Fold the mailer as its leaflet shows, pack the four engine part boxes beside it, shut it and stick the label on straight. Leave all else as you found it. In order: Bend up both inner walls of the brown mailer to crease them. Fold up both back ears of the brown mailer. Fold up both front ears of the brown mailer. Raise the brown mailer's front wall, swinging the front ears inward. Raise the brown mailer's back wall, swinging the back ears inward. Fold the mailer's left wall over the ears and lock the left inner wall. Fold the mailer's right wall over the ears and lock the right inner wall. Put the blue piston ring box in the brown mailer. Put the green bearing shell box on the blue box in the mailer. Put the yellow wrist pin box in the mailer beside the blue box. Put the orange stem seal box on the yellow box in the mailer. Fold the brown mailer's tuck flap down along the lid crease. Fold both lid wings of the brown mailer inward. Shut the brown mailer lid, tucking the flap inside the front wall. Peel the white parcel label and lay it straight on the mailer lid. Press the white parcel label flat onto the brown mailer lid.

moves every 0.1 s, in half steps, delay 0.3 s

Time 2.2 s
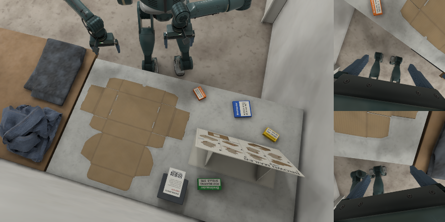C571 R422761421501600499400500491110e372691477 L515734412500600499400499491110e583693443

hold
R500496500 L500496500
R500484500e500484500 L500484500e500484500
R500468500e500466500 L500468500e500466500
R500454500e500456500 L500454500e500456500
R500446500e500454503 L500446500e497454500
R500452500e500458503 L500452500e497456500
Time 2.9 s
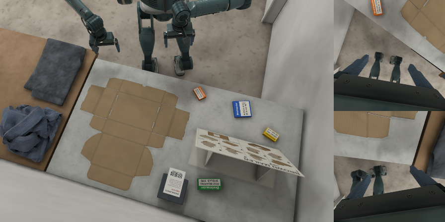C571 R422758421501600499400500491110e372689477 L515732412499600499400499491110e583691443

R500460500e500460500 L500460500e500460500
R500462500e500460500 L500462500e500460500
R500460500e500460500 L500460500e500460500
R500460500e500460500 L500460500e500460500
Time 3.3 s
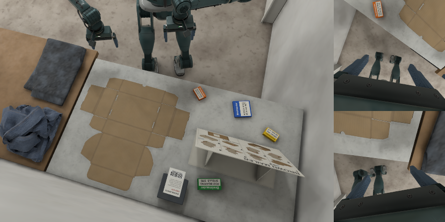C571 R422748421500600499400500491110e373680477 L515721412500600499400499491110e583681443

R500462500e500460500 L500460500e500460500
R500470500e500462497 L500468500e501464498
R500482500e498472496 L500484500e502474497
hold
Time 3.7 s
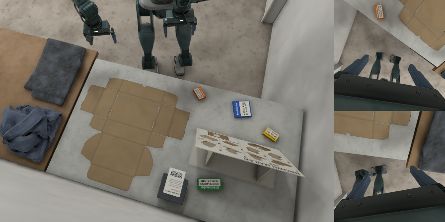C571 R422739421501600499400500491110e373671477 L515712412499600499400499491110e583673443

hold
L500498500
hold
hold
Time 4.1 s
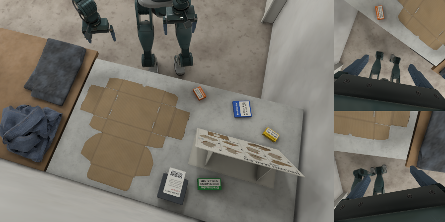C571 R421736421500600499400500491110e372665477 L515709412500600499400500491110e583667443

B504500497
B513499491
B527498482
B540498473
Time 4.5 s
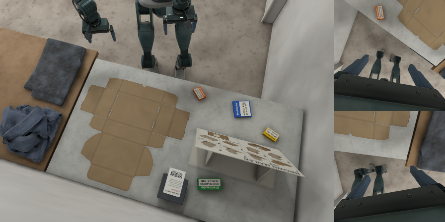C571 R421736421501600499400500491110e372665477 L515709412499600499400499491110e583667443

B550497466
B557496461
B561495458
B562495458
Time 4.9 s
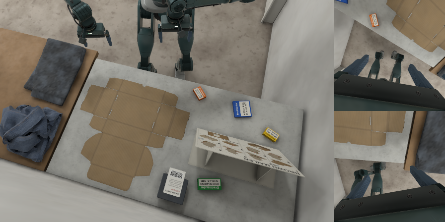C571 R416735413500600499400500497110e371665473 L509709398499600499400499498110e580667428

B559495459
B554496462
B546497468
B536498475
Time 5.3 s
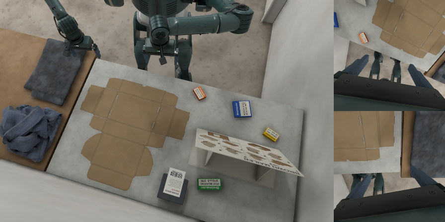C571 R403736397500600499400500510110e366665462 L494709370499600499401499510110e568667392

B524498483
B511499492
hold
hold
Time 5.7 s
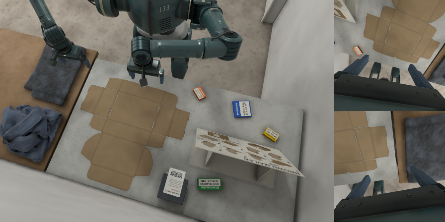C571 R393736387500600500402501519110e361665454 L481709352499600500402499519110e555667365

hold
hold
hold
hold
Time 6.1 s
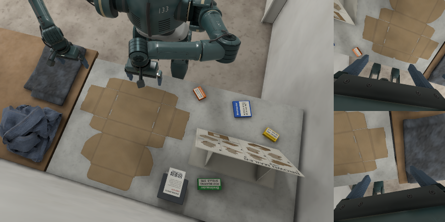C571 R392735387500600499402500519110e361665454 L480709351499600499402499520110e553667361

hold
L499502502502500501500
L494506508506496505500
L488512516513492510500
L482516527519486515500
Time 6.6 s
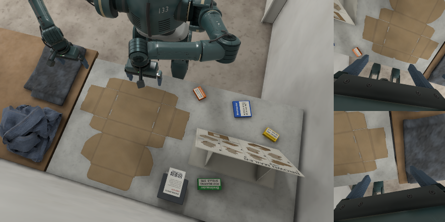C571 R392736387500600499402500519110e361665454 L480709351499600499402499520110e553667361

L476520537527482521500
L470518545536476525500
L465514552548470527500
L465504556556462528500
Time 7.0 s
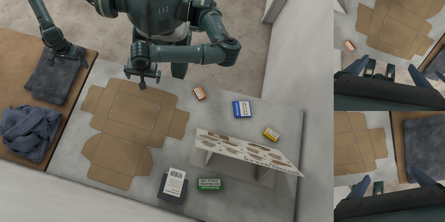C571 R392736387500600499402500519110e361665454 L476712356490599510401489512110e555670360

L463492558566456528500
L463480555576452526500e538578496
L467466546584448522500e543582503
Re500500500 L472452529595444518500e547586511
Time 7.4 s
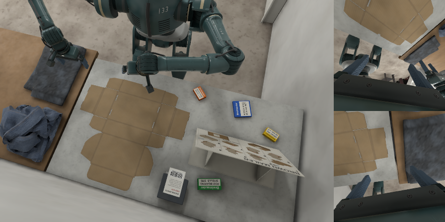C571 R392736387500600499402500519110e361665454 L469714367464585539407470479110e560681358

L481442508604444512500e549584518
L491438485614444507500e550582526
L502442461622446503500e553582536
L515454438627450499500e554578544
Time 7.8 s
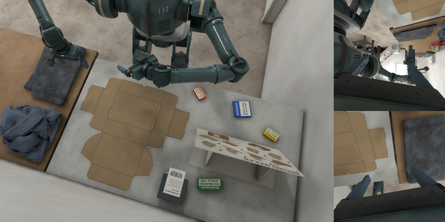C571 R392735387500600499402501519110e361665454 L462705375432541561430489430110e569698358

L526472417631456497500e555570550
L536494404632460498500e554558554
L545520399634462497500e554552561
L554546400632466498500
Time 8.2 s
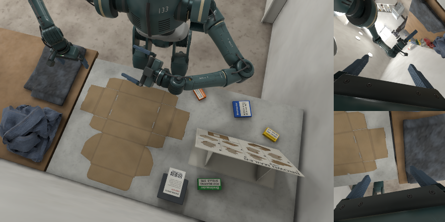C571 R392736387500600499402500519110e361665454 L464694365410489542460560431110e581715366

L559570407628468500500
L562590419626470501500
L563602438620472501500
L563610458612472503500
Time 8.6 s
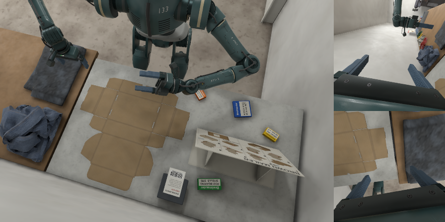C571 R392735387500600499402500519110e361665454 L475701343404472492471596506110e593726378

L561612476603472501500
L559610492593474501500e531492544
L554602506583476501500e528486536
L547590514574476499500e521488531
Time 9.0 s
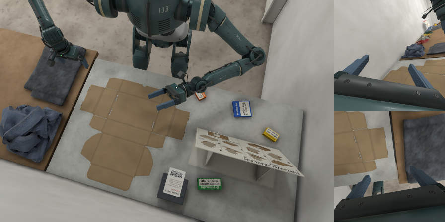C571 R392736387500600499402501519110e361665454 L488724331411495455461558572110e602729391

L541578522562480498500e518488526
L535566524550484498500
L526550522540486498500
L519534517528490499500
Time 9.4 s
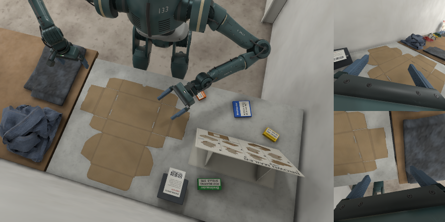C571 R392735387500600499402500519110e361665454 L500745333420526446446509584110e608727400

L511520511516494499500
L504510505507498498500
hold
hold
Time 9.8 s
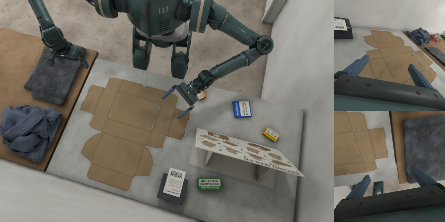C571 R392735387500600499402500519110e361665454 L505755337425541447438487578110e611725404

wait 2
R494502501
R483504502497502500500
R472506504496504502500
R462510506496506502500e483542525
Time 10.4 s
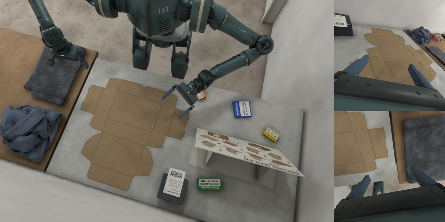C571 R392736387500600499402500519110e361665454 L505755338426542448438487577110e611724404

R455514509496508502500e480558530
R451522508494508501500e481570531 L500500500
R453532509494508501500e484580531
R458540508497508500500e485594526
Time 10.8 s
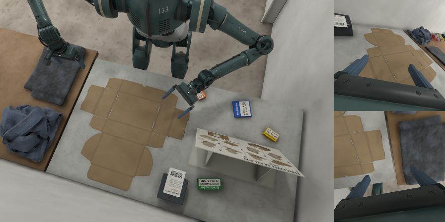C571 R387737387499600497402500522110e358671458 L505755338426542448438487577110e611724404

R466546504497506500500e489600517
R476552499498504499500e496602505 Le498498499
R489554491e502602494
R501554488e509602482
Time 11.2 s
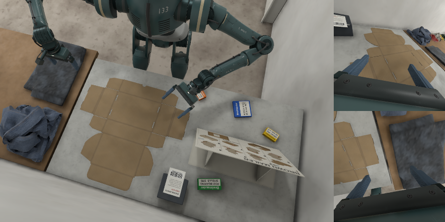C571 R376743389499600493404501528110e354689464 L505755338426542448438487577110e611724404

R513548480500498500500e514594473
R521544476500496500500e518586466
R525538474500494500500e520574465
R526530472500494500500e520560465
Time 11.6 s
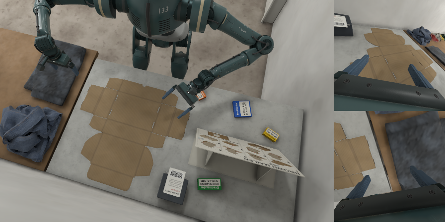C571 R373755387500600492404502529110e355712463 L505755338426542448438487577110e611724404

R524520475500494500500e520548467
R522514481500494500500e516534472
R514510488e509520485
R506504495
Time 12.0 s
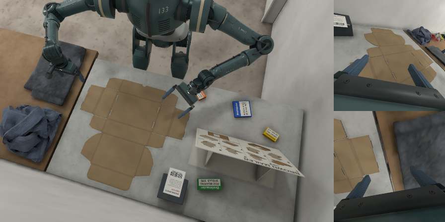C571 R378763382500600492403502526110e359728456 L505755338426542448438487577110e611724404

hold
hold
hold
R500500497
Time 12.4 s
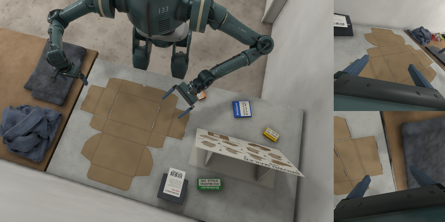C571 R381765379500600492403502523110e361733452 L505755338426542448438487577110e611724404

R501500483495506496500
R502498464490514493500
R502498461489514491500
R500498477
R500500493498502499500
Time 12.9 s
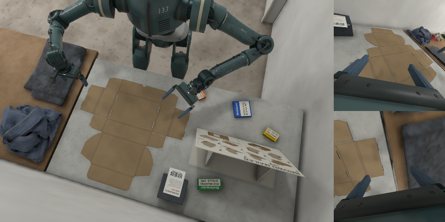C571 R382765377502599490404505526110e362734451 L505755338426542448438487577110e611724404

hold
hold
hold
R506502495500494500500
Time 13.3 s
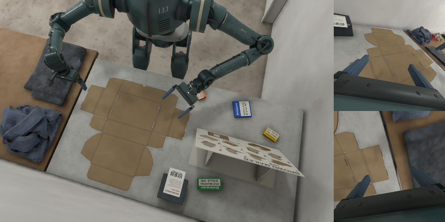C571 R382765372505599486405509531110e363736449 L505755338426542448438487577110e611724404

R522506484499486502500e512520481
R533508477496480505500e522530471
R527506481496482505500e518524476
Re509512489
R503502500
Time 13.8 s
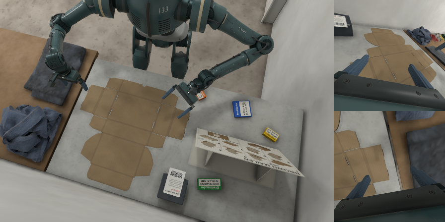C571 R384765371505599486404508526110e364737447 L505755338426542448438487577110e611724404

hold
hold
R488536509516512502460e492484494 L521518486519490485460
R477566517532522504460e487472485 L541536473540480468460
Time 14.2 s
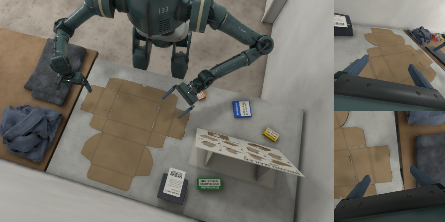C571 R387766368504599485402507518110e366741443 L505755338426542448438487577110e611724404

R477548513525516504460e490480487 L548542471546476460460
R492516504509506502460 L548542477546476460460
R499500502502502501460 L550540478546476460460
R502498501499500502460 L551538476546476460460
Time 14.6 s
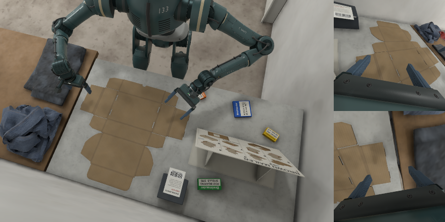C571 R385773370501600496404502527098e365738442 L510759335436558450431484570096e610723401

R500500500500500500460 L550538478548476461460
R500500500500500500460 L551536479548478461460
R500500500500500500460 L553534480546478460460
R500500500500500500460 L548528484542478462460
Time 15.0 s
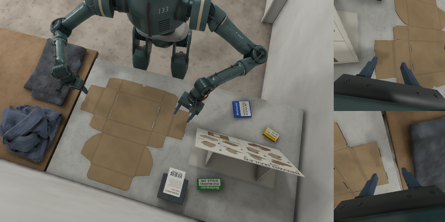C571 R384775371500600500404500530062e365737441 L520768329465587466415485550060e602727389

R500500500500500500465 L529516492527486475467
L510506497
hold
hold
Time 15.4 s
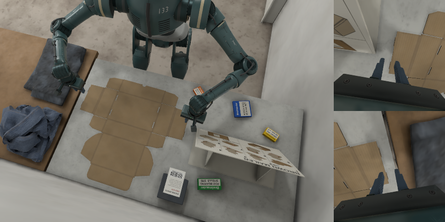C571 R384775371500600500405500530026e365737441 L531775325495600496405497531024e590729377

R498536496 L494536498
R499566494 L490568497
R500568497 L490568500
R501548498 L496548499
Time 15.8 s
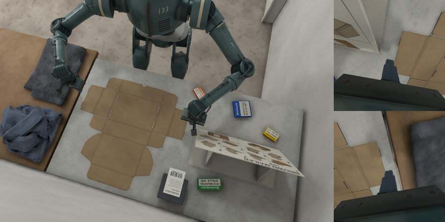C571 R384775371500600500405500530000e365737441 L532775325499600500404499529000e588729376

R500524500 L499526502
L502518501
hold
L502518501
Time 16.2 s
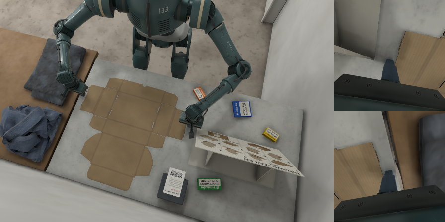C571 R384787370500600500405500530000e367741442 L531787325499600500404499529000e585733376

R503514500 L500516500
R507508498 L496510502
R512502497 L489504504
R519502495 L484502505
R520498493500498497500 L480498507
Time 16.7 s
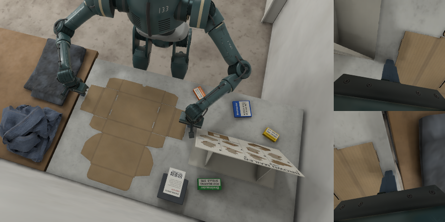C571 R384787370500600499405500530000e367741443 L531787325499600500404500529000e585734376

R514486495498498493500 L485486506502500507500
R511472496495500486500 L488472503505500514500
R514464495495500481500 L484464505507502520500
R518464493493500477500 L481462505507502523500
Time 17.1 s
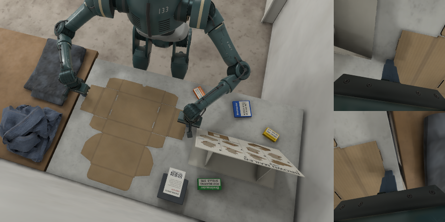C571 R386787369500600500404500530000e367742441 L529787325500600500404501529000e584734376

R523466493492500474500 L477466507508502526500
R526468492492500474500 L473468509508500526500
R532472492493498477500 L467470510507500523500
R536474490493498480500 L463472512507502520500
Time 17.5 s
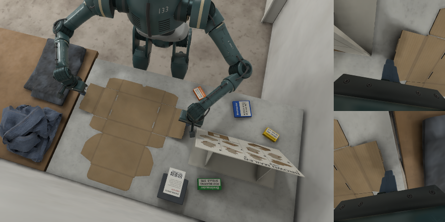C571 R387780369511599497405511530000e366740443 L528781326489599503405489529000e587732377

R540478488497500485500 L460476512505502516500
R540482488497500490500 L459482514
R537488488 L462488514
R527498491 L470496510
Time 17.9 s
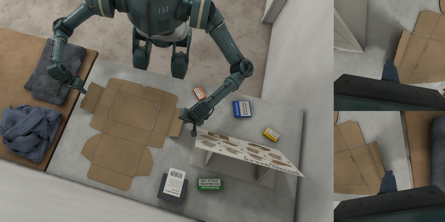C571 R392773367526596492408527529000e366740443 L523773327474596508408473528000e588732377

R499514502502498501500 L500514500501502498500
R470532510504498508500 L532534492498502493500
R453550515505500516500 L548550487497500485500
R452556516507500520500 L548556487494500478500
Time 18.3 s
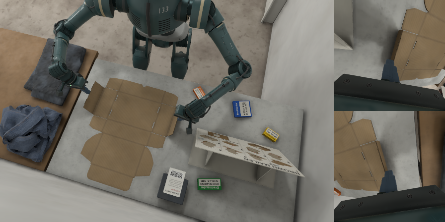C571 R398769365530595490409531528000e367741440 L516769329471595508409470528000e585732375

R455528516507500520500 L545526484493500480500
R463494512505500516500 L539494489495500484500
R479466504503500512500 L520466493496500489500
R499454494502500507540e492478481 L496456495498500493540
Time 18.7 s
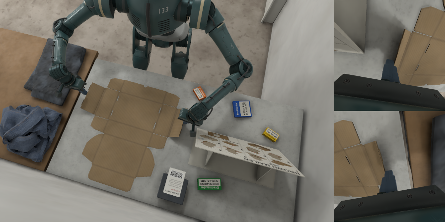C571 R390778368520598494406521529000e366740444 L525778326481598506406480529000e587733377

R520466460500500503540e502484451 L461466478500500497540
R533484427500500500540e518494421 L432484458500500500540
R538496411500500500540e534504407 L419496448500500500540
R539498409500500500534e534492410 L419498448500500497532
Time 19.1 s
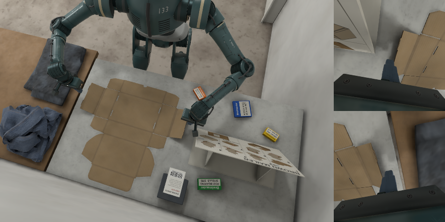C571 R385773369511599497405511529000e364736442 L529773325489599503405489529000e587730376

R541502413500500503500e539490414 L417502451
R543508415e549496417 L415508453498500499500
R545512416500500503500e557496420 L415512453498500499500
R541512420 L423510456497500498500
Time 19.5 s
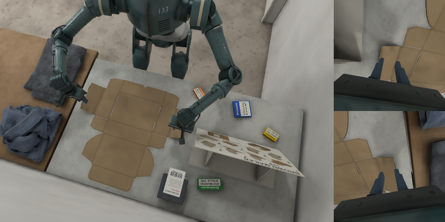C571 R393771352510599497405511530034e369735424 L513771315490599503405490529037e571729366

R525508451499500502500 L452508473
R509502485 L482504491
hold
hold
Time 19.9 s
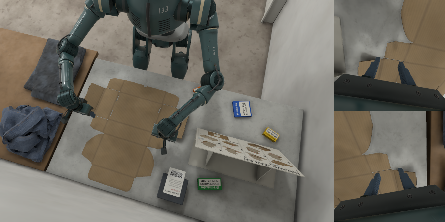C571 R402772333509600498405509530050e381733406 L495772305492600503405491529051e549726359

hold
hold
R504536498 L504536498
R508570496 L508568496
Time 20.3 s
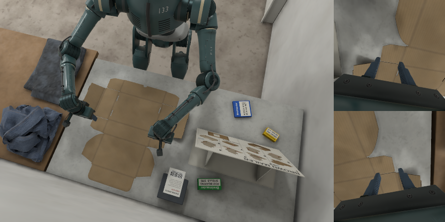C571 R403773331508600498405508530050e383733404 L493773304492600502405492529051e547725359

R508572496 L506570495
R508550496 L502550497
R510526497 L496526502
R511508496 L490508503
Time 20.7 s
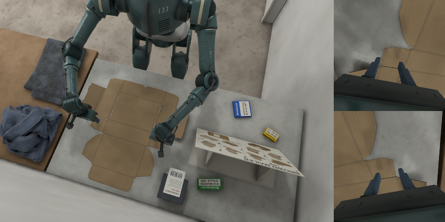C571 R404782331508600498405508530050e384736405 L494782303492600502405492529051e546728360

R511504496 L489504504
hold
hold
hold
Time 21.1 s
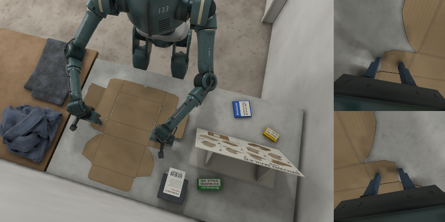C571 R405786330507600498405508530050e386738404 L494786303493600502405493529051e545730361

R510502497500498497500 L490504503
R512500497 L488502503
R510490497 L488492503
R508478496 L489480504
R514462495 L485462506
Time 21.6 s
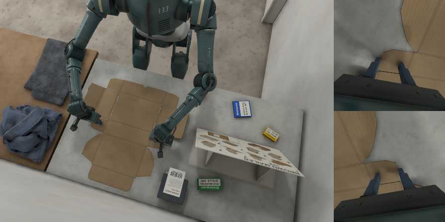C571 R406786330507600498405507530050e387738404 L493786303493600502405493529051e544730361

R515458497 L484458505
R503482500496500489500 L497480500504502511500
R486512505495500481500 L511510496505502519500
R484530505495500481500 L514530495505500519500
